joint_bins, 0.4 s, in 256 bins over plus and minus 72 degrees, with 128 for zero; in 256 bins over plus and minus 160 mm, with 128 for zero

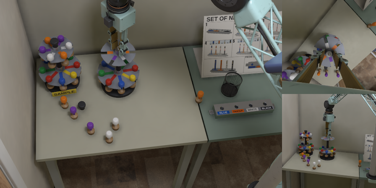R joints -45 44 79 0 56 101, 671 636 1042, 0 0 -100, -83 -55 0, 40. Torso joints 142. Camera -424 761 2296, 55 -12 -82, -15 -99 5

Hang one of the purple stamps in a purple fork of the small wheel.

128 126 126 128 132 127 58 128
